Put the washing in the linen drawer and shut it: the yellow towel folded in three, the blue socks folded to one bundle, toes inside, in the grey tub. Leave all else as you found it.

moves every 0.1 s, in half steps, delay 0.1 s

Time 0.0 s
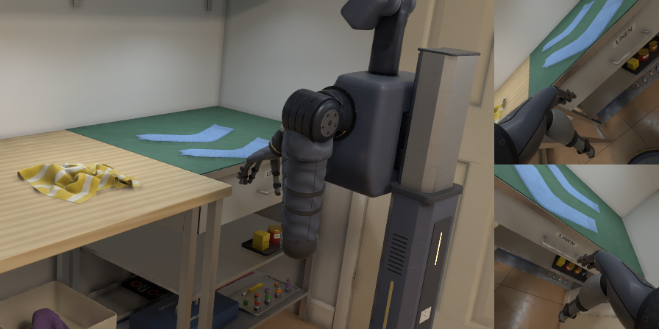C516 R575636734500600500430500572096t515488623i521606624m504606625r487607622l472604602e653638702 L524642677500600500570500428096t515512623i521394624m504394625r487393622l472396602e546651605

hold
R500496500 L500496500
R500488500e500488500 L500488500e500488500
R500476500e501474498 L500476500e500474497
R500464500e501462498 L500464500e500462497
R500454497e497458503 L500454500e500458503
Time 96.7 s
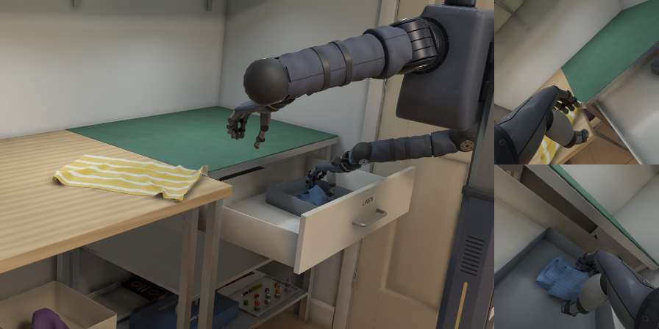C516 R578663754486598515434479572083t515498625i521597625m504596625r487596622l473595607e678598713 L511603657488598512569517430048t515485624i521421626m504421625r488421622l472419609e514548555

R506428495r500501500e522480523
R505438496e517482520
R503468497
hold
hold
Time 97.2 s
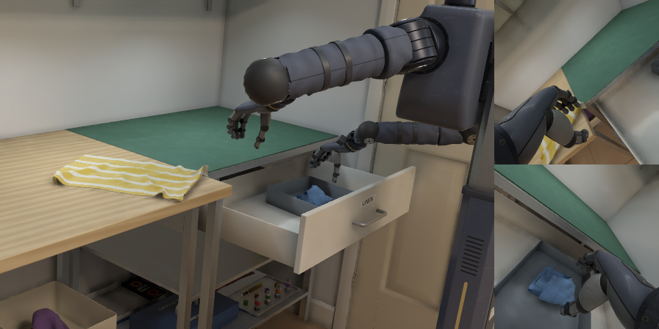C516 R579649753486598515434479572084t515497625i521597625m504596625r487597622l473595607e682594717 L511603657488599512569517430048t515485624i521421626m504421625r488421622l472419609e514548555

R500500500
hold
R500502500t500506500i500494500m500493500r500493500l500493502
R500508503t500511500i500488500m500488500r500488500l500488502
R500514503t500511500i500489500m500488500r500488500l500487501
R500516503t500510500i500489500m500488500r500488500l499491500
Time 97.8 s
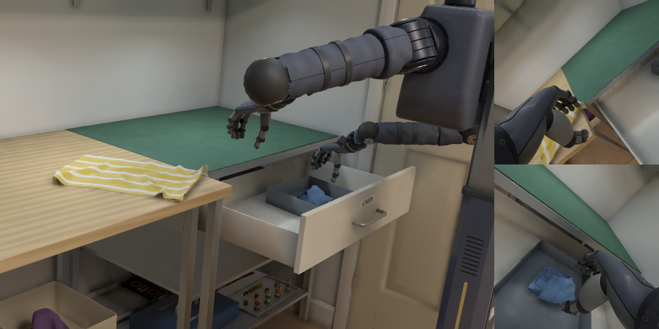C516 R579650753486598515434479572067t515505625i521588626m504587625r487588622l473585610e682595717 L511603657488599512569517430048t515485624i521421626m504421625r488421622l472419609e514548555

R503516503501498502500t500510500i500488500m500488500r500488500l499490500
R503514503t500510500i500488500m500488500r500488500l500488500
R503514503t500510500i500488500m500488500r500488500l500489500
R500516503t500510500i500487500m500488500r500488500l500495500
R500516503501500502500t500510500i500494500m500495500r500495500l500496500
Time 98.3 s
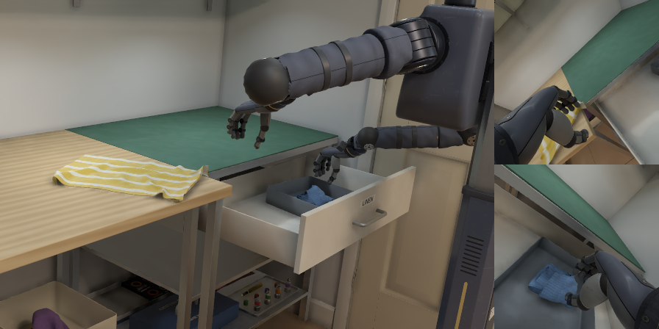C516 R579654754485598516434478571034t515520625i521570626m504569625r487570622l472568609e681595715 L511603657488599512569517430048t515485624i521421626m504421625r488421622l472419609e514548555

R500514503501498502500i500497500m500498500r500495500
R503516503t500508498i500494498m500497499
R501516502t500502500i500497500m500498500r500498500
R501516502501500502500t500506498i500497499l500499500
R500514503t501515496i500493498m501497499
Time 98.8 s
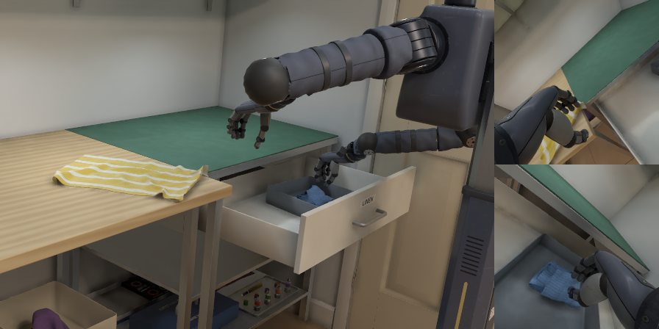C516 R580659754484597516433477571017t515530624i521561625m504563625r487563622l472565609e681596714 L511603657488599512569517430048t515485624i521421626m504421625r488421622l472419609e514548555

R500514503501498502500t499500500i501500500m501500500
R500514503t500504499i500498499m500498499
R501516502t499492503i500505502m500501501
R501518504
R500522503
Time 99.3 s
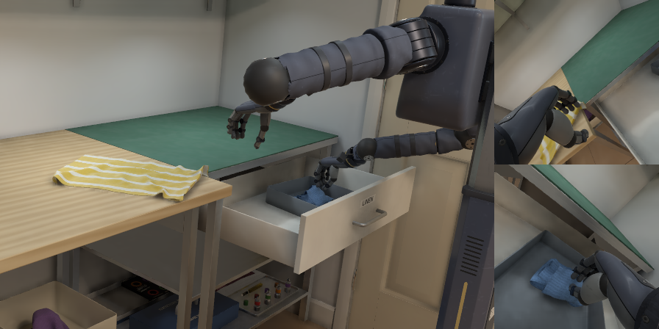C516 R580663755483597517433476570012t515534624i521560625m504562625r487563622l472565609e680598713 L511603657488599512569517430048t515485624i521421626m504421625r488421622l472419609e514548555

R500526503i500501500
R498530501
R497530503
R497530503
R495526504
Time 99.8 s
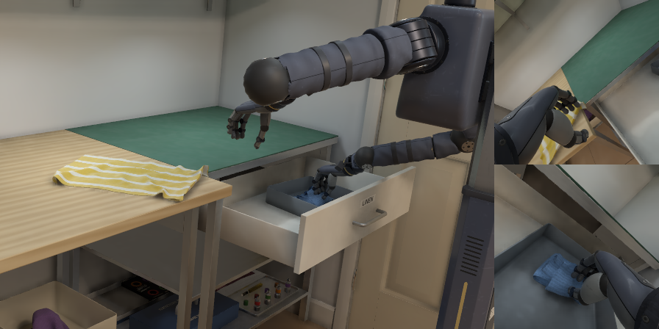C516 R579670756483597517433476570016t515531625i521562625m504562625r487563622l472565609e676600710 L511603657488599512569517430048t515485624i521421626m504421625r488421622l472419609e514548555

R492520506
R488510513
R486502517e482498516
R484500519e481496518
R483502517m499500500
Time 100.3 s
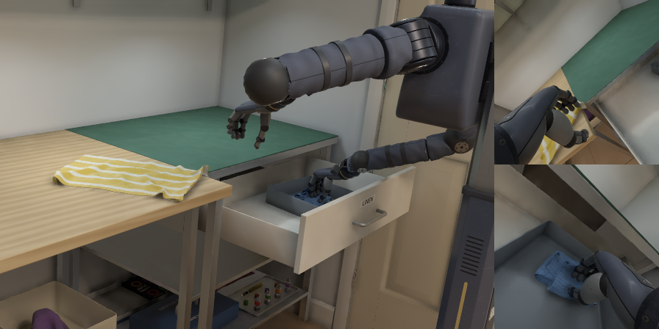C516 R576674759483597517433476570016t515531625i521562625m504562625r487563622l472565609e672601710 L511603657488599512569517430048t515485624i521421626m504421625r488421622l472419609e514548555

R480500517
R485496516
R489484512m500501500
R495474507
R497464503
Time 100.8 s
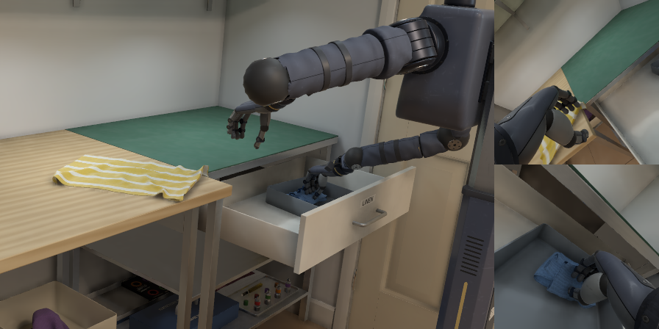C516 R572671763483597517433476570016t515531625i521562625m504563625r487563622l472565609e668600715 L511603657488599512569517430048t515485624i521421626m504421625r488421622l472419609e514548555

R502458496
R510450487
R515444474499502498500
R521440466
R521438463497502497500e537482510
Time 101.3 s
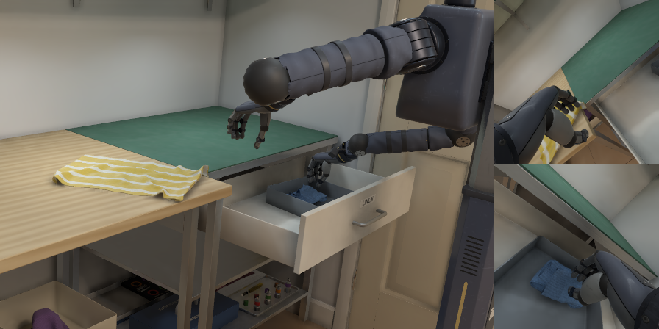C516 R575657758484597517433477571016t515531625i521562625m504563625r487563622l472565609e676597716 L511603657488599512569517430048t515485624i521421626m504421625r488421622l472419609e514548555

R521438463497504497500e533482511
R518448469497504497500
R510472484
hold
hold
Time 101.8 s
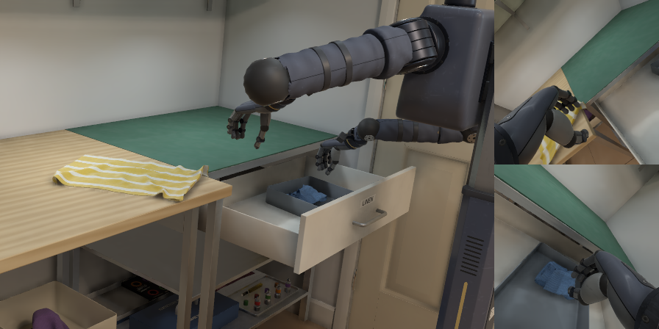C516 R579646752486598516434479573016t515531625i521562625m504563625r487563622l472565609e682594718 L511603657488599512569517430048t515485624i521421626m504421625r488421622l472419609e514548555

hold
hold
R491516508501496502500t500494500i500506500m500506500r500506500l500506500
R480532517501494502500t500491500i500509500m500508500r500509500l500509500
R476538521501492502500m500507500
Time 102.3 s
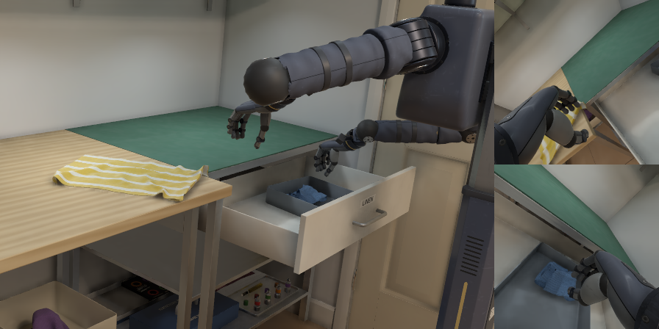C516 R577649753485598516433478571022t514528625i521565625m504566625r487566622l472568609e681594718 L511603657488598512569517430048t515485624i521421626m504421625r488421622l472419609e514548555

R476536521501492502500
R477536519501494502500
R477536519503494503500
R477534519503494503500
R477532519501494502500
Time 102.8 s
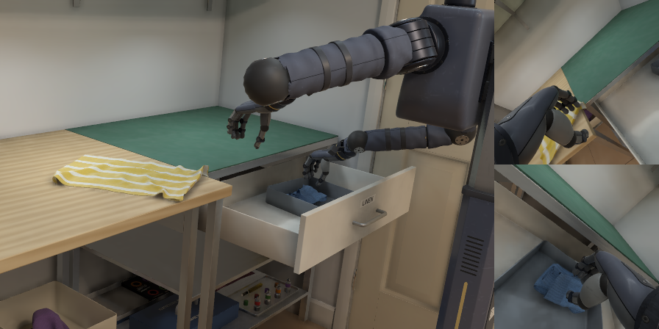C516 R571659759483597516429476566034t514522625i521571625m504571625r487572622l472573609e673596718 L511603657488599512569517430048t515485624i521421626m504421625r488421622l472419609e514548555

R476528518
R477526519
R479524515
R482522513
R490522506
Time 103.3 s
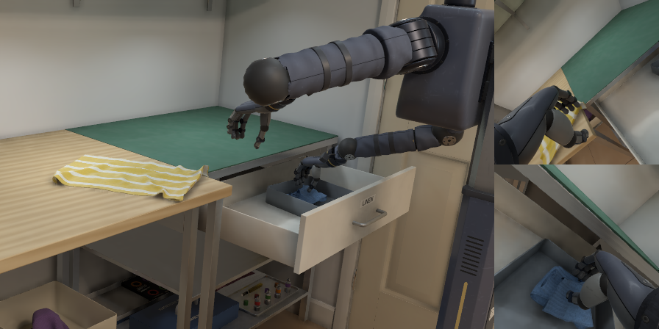C516 R565667764482597516428476565034t514522625i521571625m504571625r487572622l472573609e664598719 L511603657488599512569517430048t515485624i521421626m504421625r488421622l472419609e514548555

R498524504
R501526502
R500522500
R500514500
hold
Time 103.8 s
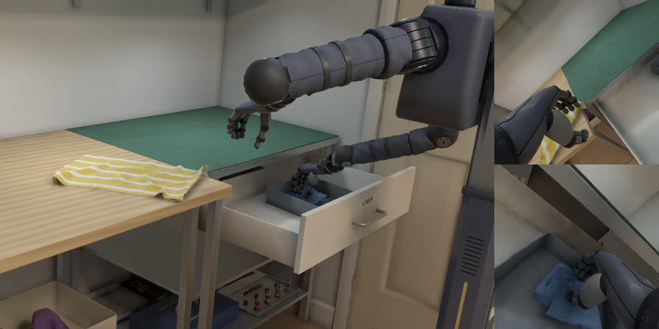C516 R564673765482597516428476565034t514522625i521571625m504571625r487572622l472573609e660599717 L511603657488599512569517430048t515485624i521421626m504421625r488421622l472419609e514548555

hold
Rt501500499
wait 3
Rt500504501i500495500m500495500r500495500l500495500
Rt500503501
Rt500504500i500495500m500495500r500494500l500495500
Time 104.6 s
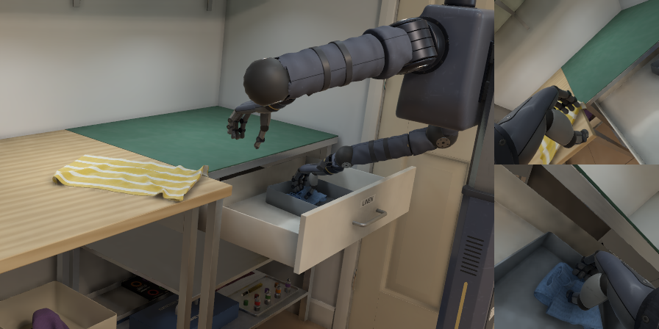C516 R564673765482597516428476565029t515524624i521569625m504569625r487570622l472571609e659600716 L511603657488599512569517430048t515485624i521421626m504421625r488421622l472419609e514548555

Rt500505500i500495500m500495500r500494500l501495500
Rt500505500i500495500m500495500r500494500l501494500
Rt500504500i500495500m500495500r500494500l500494500
Rt500505500i500495500m500495500r500494500l500494500
Rt500505500i500495500m500495500r500494500l500494500
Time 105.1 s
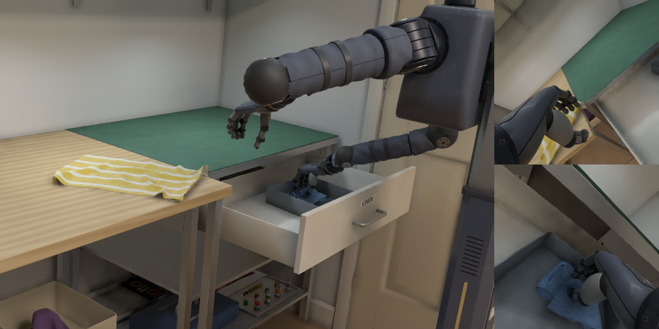C516 R564673765482597516428476565016t515530625i521561625m504561625r487560622l472562609e659600716 L511603657488599512569517430048t515485624i521421626m504421625r488421622l472419609e514548555

Rt500505500i500495500m500494500r500494500l500494500
Rt500505500i500494500m500494500r500494500l500494500
Rt500506500i500494500m500494500r500494500l500494500
Rt500506499i500494499m500494499r500494500l500494500
Rt500507499i500493498m500493499r500495499l501495500
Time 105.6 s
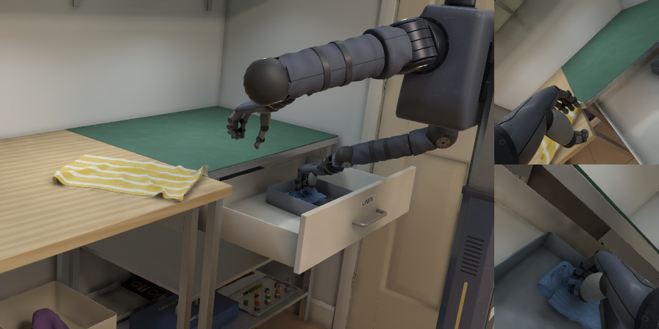C516 R564673765482597516428476565003t515535625i521554626m503553626r487551622l472553610e659600716 L511603657488599512569517430048t515485624i521421626m504421625r488421622l472419609e514548555

Rt500506499i500494499m501496499
R500498500t501518494i499491497m501495497
Rt503533486i498483493m501491495r500499500
Rt505542478i497478489m501487493
hold
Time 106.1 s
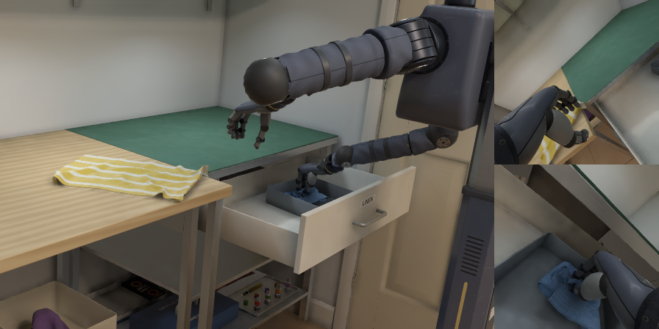C516 R564673765482597516428476565000t515538625i519553626m503551626r487547622l473549610e659600716 L511603657488599512569517430048t515485624i521421626m504421625r488421622l472419609e514548555

Ri499476489
R500498500t504539479i497475488
Rm503489494
Rm503488494
hold
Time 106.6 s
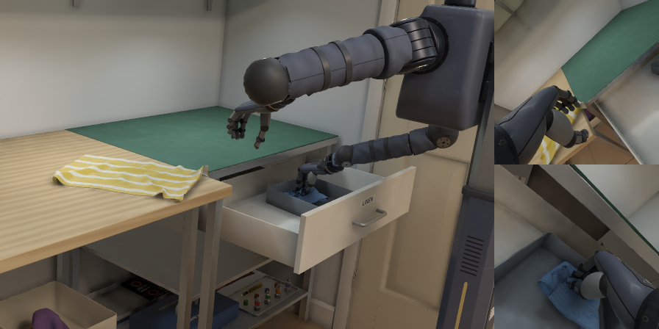C516 R564673765482597516428476565000t517540625i522553626m504550626r487547622l473549610e660599717 L511603657488599512569517430048t515485624i521421626m504421625r488421622l472419609e514548555

hold
hold
hold
R497496500503500503500
R496488501505500506500
R495486504506500508500
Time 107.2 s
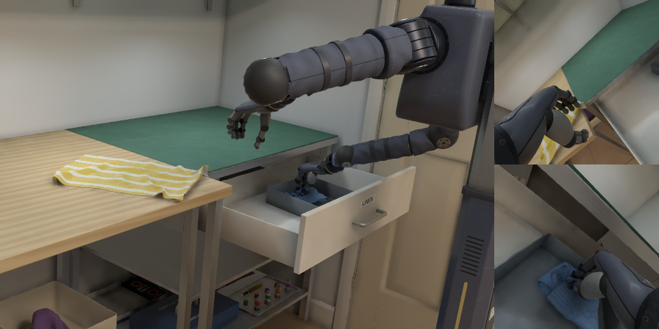C516 R563672765481597517428474565000t519540625i523553627m508551627r487547622l473549610e660600716 L511603657488599512569517430048t515485624i521421626m504421625r488421622l472419609e514548555

R491488508508500509500
R488496510508500509500
R486502512508500509500
R485504513508500509500
R485506513508500509500
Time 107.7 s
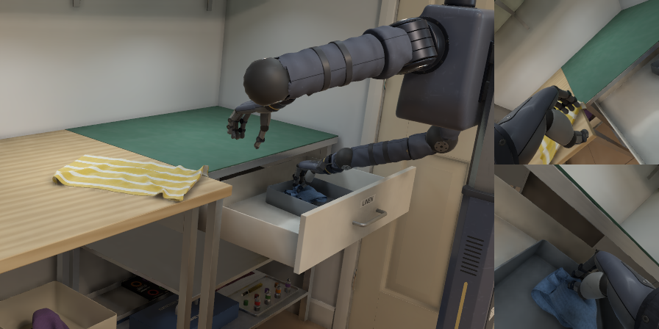C516 R560670767473593524430464562000t519540625i523553627m508551627r487547622l473549610e658602711 L511603657488599512569517430048t515485624i521421626m504421625r488421622l472419609e514548555

R488504510506500508500
hold
hold
R500500500
hold
hold
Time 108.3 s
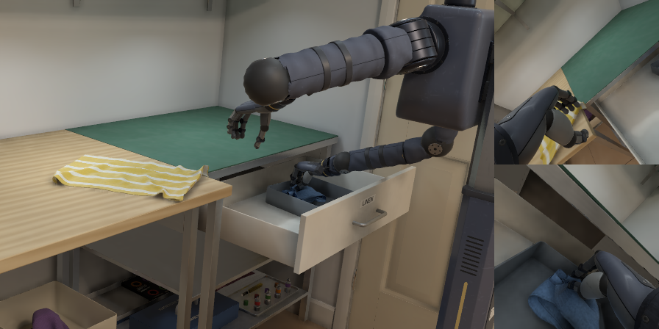C516 R558671769469591527432459561000t519540625i523553627m508551627r487547622l473549610e654604707 L511603657488599512569517430048t515485624i521421626m504421625r488421622l472419609e514548555

R500500500t501535482i496478490m497488493r500502500l499501500
R500502500t498518491i497490495m497497496r500508501l498506500
Rt496498498i499506499m496508498r500513500l499513500
R498502501t496490500i499511500m497512500r500514500l501511500
R498500501t496488501i499511499m498512500l500509500
R500498500t498490501i499506499m499508500r500505500l500506500
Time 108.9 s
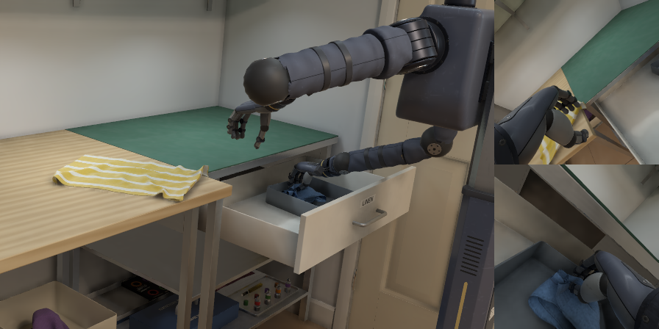C516 R558671769469591527432459561010t516535624i521561626m504560625r487561622l472561610e653604706 L511603657488599512569517430048t515485624i521421626m504421625r488421622l472419609e514548555

R502496499t499497500i500501499
R502496499i500499500
R502496499t500501500i500499500
R502496499
R504490499m500499500e514494514
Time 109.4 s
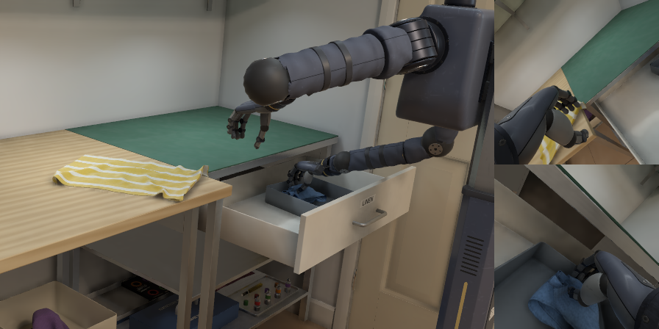C516 R558670769469591527432459561019t514530624i521564625m504565625r487564622l472566610e654604707 L511603657488599512569517430048t515485624i521421626m504421625r488421622l472419609e514548555

R506480498m500498500
R506474495t501503499i500499500m501500500r500496500l500496500
R509472492499500498500t501500500m500499500r501500500l501500500
R520468486496500495500t500499500m500499500r500501500
R530464477494500492500
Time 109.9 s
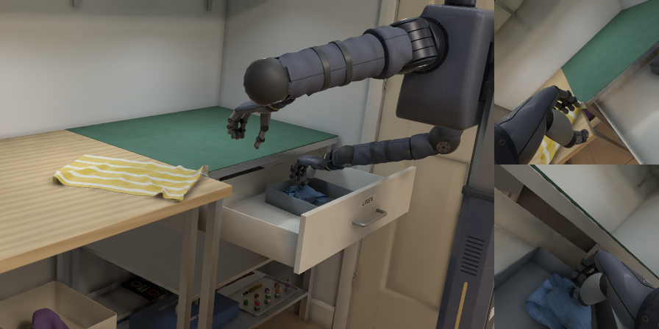C516 R560664768470592526432460561017t515532624i521563625m504564625r488562622l473564610e660603710 L511603657488599512569517430048t515485624i521421626m504421625r488421622l472419609e514548555

R535460470491498489500
R535456467490498488500
R524446467488496486500i500501500
R514434467486492483500
R507428468484490482500
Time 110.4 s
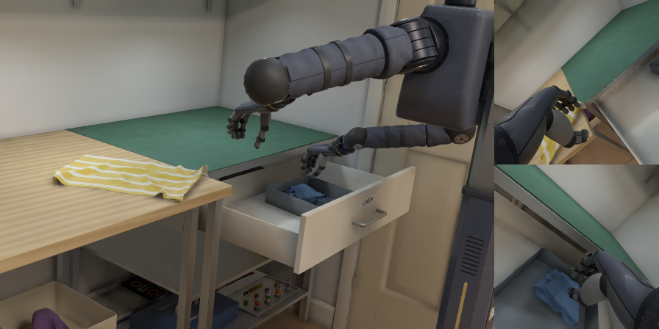C516 R568652759480596517427473563018t515530624i521563625m504563625r487564622l473566610e673596719 L511603657488599512569517430048t515485624i521421626m504421625r488421622l472419609e514548555

R505432469486492483500
R502456480491494489500
R500482494
hold
hold
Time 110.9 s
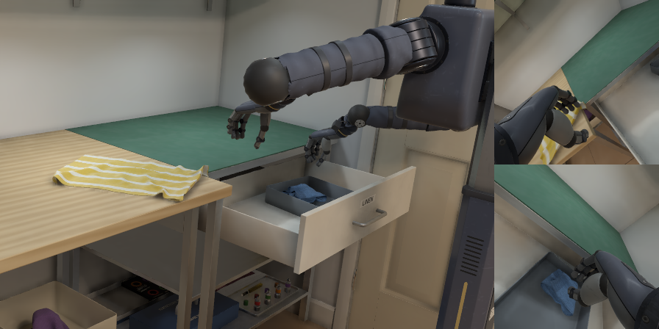C516 R570640753489599509422486560018t515530624i521564625m504563625r487564622l473566610e675588729 L511603657488599512569517430048t515485624i521421626m504421625r488421622l472419609e514548555

R486460493t500495500i500505500m500505500r500505500l499505500 L489504518499498498500i500501500r500502500l500502500
R474424485t500487500i500513500m500513500r500513500l499513500e477488522 L477510538497496497500t500495500i500504500m500502500
R461418485499500498500r500511500l500511500 L468512548497494497500t500498500i500502500
R450432487497496497500r500508500l500508499 L463514552497496497500t500494499i500504499
R431450490497494497500 L461516559495500497500t500501500i500500499m500501500
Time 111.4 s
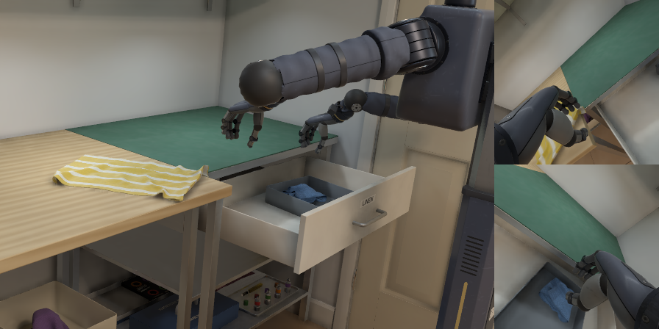C516 R564626751489599508421486560041t515519624i521575625m504575625r487575622l472577610e671586732 L506605665490599510572515432043t515482624i521424626m504423625r488423622l472421609e512550562

R417470492499492496500r500501500 L459516563495502497500i500499500
R405482494498490494500 L455518567496502495500e489502567
R401488495496488495500 L450518568496502495500e490500569
R400490496496488495500 L452520570496504495500e494502570
R401490495498490494500 L452520570496504495500e498504572
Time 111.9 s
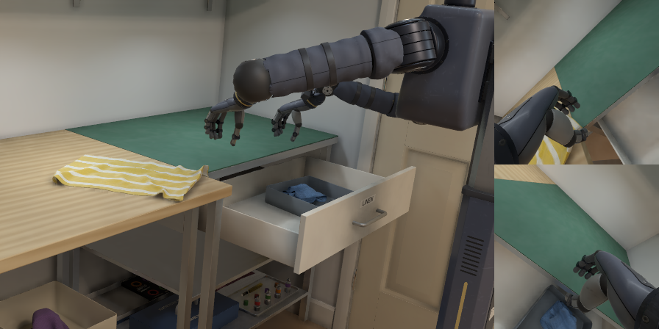C516 R540620749493600504416492553044t515517624i521577625m504576625r487577622l472579609e647586734 L494610683494600505571508430044t515483624i521423625m504424625r488423622l472421609e509552580

R401488495498490494500 L452518570497504497500e502502577
R401490495496490495500 L452518570497502497500
R401490495497490497500 L452518570497502497500
R410492495497490497500 L455516564496504498500
R443494498499494498500 L473510539497502500500
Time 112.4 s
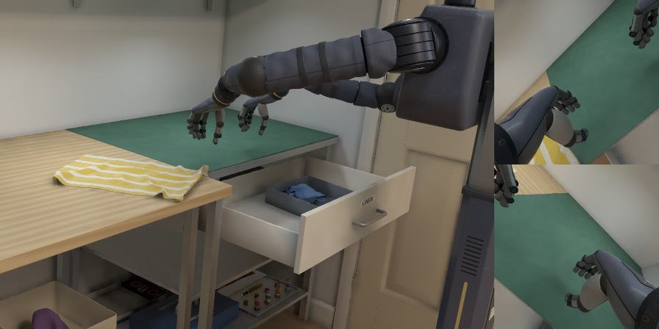C516 R513617747499600501411499545044t515517624i521577625m504576625r487577622l472579609e618578730 L481616702499600501569502427044t515483624i521423626m504424625r488423622l472421609e510553602

L490502513500500500500
R502500499501500502500
hold
hold
L500502500
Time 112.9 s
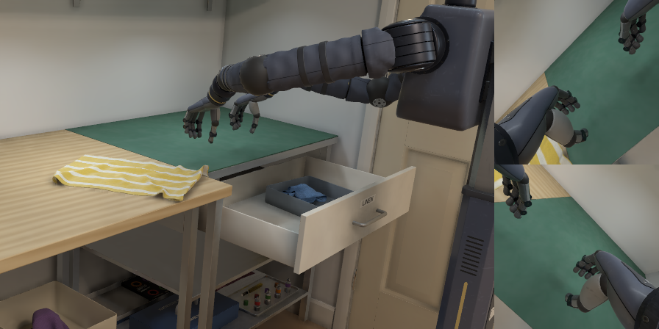C516 R508616747499600500410499543044t515517624i521577625m504576625r487577622l472579609e610574727 L479616705499600501568501427044t515483624i521423626m504424625r488423622l472421609e512553609

R500502503 L500504500
R500502503
hold
L500500500
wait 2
B500500504
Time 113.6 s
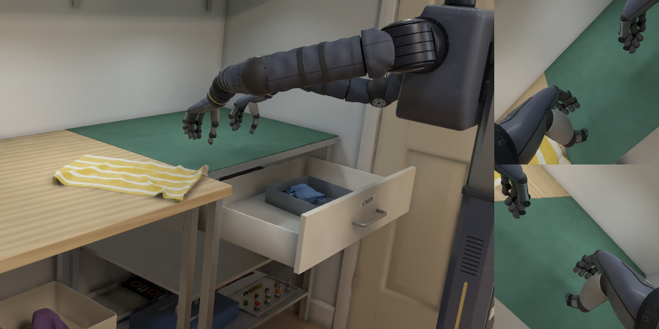C516 R508617748499600500410499543044t515517624i521577625m504576625r487577622l472579609e610574727 L479617705499600501568501427044t515483624i521423626m504424625r488423622l472421609e512553609

B500500514
B500500530
R498500494 L496500495 B500500545
B500500557
R496498495 L498500494 B500500565
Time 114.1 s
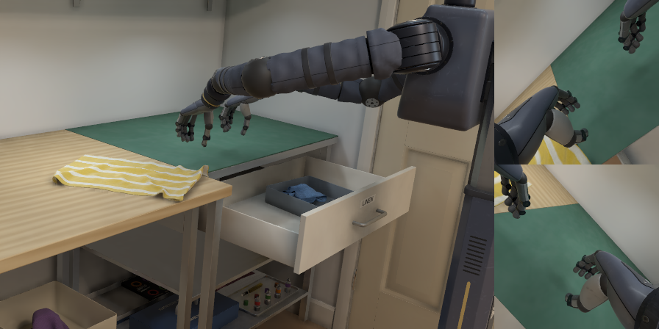C516 R498617737499600500407499536044t515517624i521577625m504576625r487577622l472579609e602574725 L473617692499600500574501433044t515483624i521423626m504424625r488423622l472421609e513553599

R499498498 B500500570
L502498499 B500500571
B500500568
B500500562
B500500553
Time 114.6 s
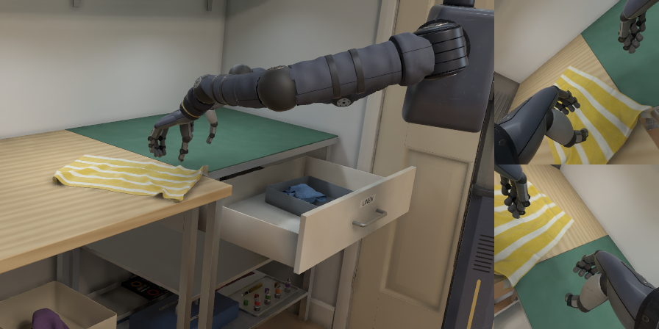C516 R473617698499600500401499511044t515517624i521577625m504576625r487577622l472579609e576574713 L460617648499600500589501454044t515483624i521423626m504424625r488423622l472421609e523553568

B500500540
R501500504 L501500504 B500500525
R502500506 B500500511
R502500508 L501500506
hold
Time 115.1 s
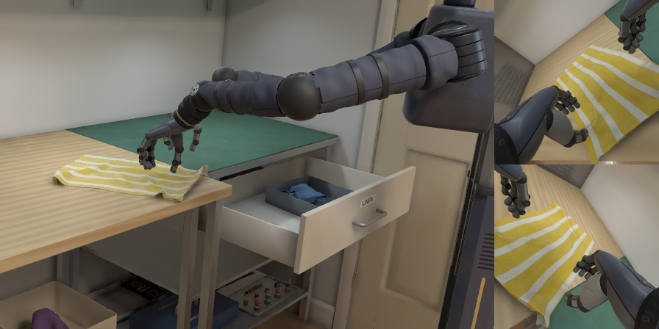C516 R464617676499600500400499498044t515517624i521577625m504576625r487577622l472579609e565574704 L458617624499600501594501466044t515483624i521423626m504424625r488423622l472421609e531554554

L500498502
hold
hold
L500500500
hold
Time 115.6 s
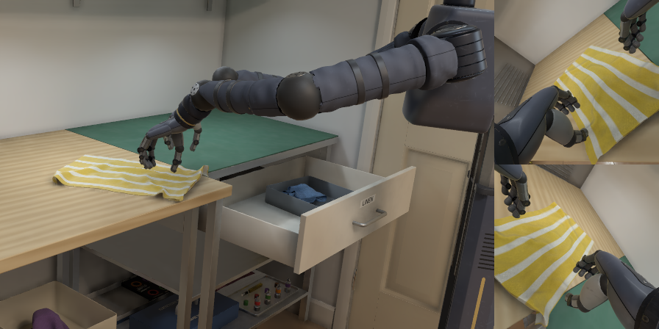C516 R465617677499600500400499498044t515517624i521577625m504576625r487577622l472579609e565574705 L458617625499600500594501466044t515483624i521423626m504424625r488423622l472421609e531553554

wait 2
R495518497500502500500 L492520494500496500500
R490538494 L487540487500492500500
R488548493500502500500 L484548483500490500500
R487544491500502500500 L484544485500492500500
R492538494500502500500 L489538490500494500500
